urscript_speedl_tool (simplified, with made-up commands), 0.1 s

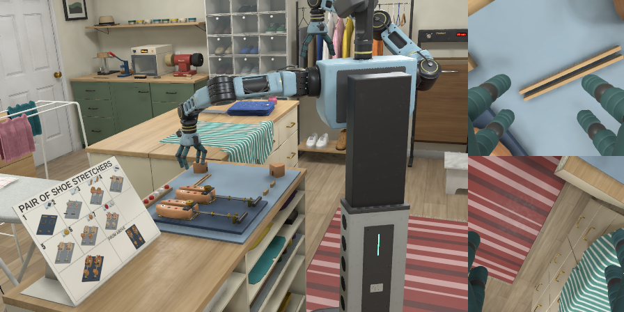R 353 230 2106, 0 100 0, -100 0 -8, 112, tips 19 -66 131, 19 66 131, -19 66 131, -19 -66 131. L -206 625 1857, 0 100 -1, 77 0 64, 61, tips 19 39 131, 19 -39 131, -19 -39 131, -19 39 131. Base. Camera 1605, -2 31 95, 100 5 0

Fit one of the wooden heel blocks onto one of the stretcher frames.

right: speedl(in_tool([0.000, 0.000, 0.000, 0.00, 0.00, 0.00]), a=5)
right: rq_move(0)
right: set_thumb([0.000, 0.000, 0.000])
right: set_index([0.000, 0.000, 0.000])
right: set_middle([0.000, 0.000, 0.000])
right: set_ring([0.000, 0.000, 0.000])
left: speedl(in_tool([0.159, 0.253, 0.009, 0.00, -0.02, -0.94]), a=5)
left: rq_move(114)
left: set_thumb([0.000, 0.000, 0.000])
left: set_index([0.000, 0.000, 0.000])
left: set_middle([0.000, 0.000, 0.000])
left: set_ring([0.000, 0.000, 0.000])
set_base([0.000, 0.000, 0.00])
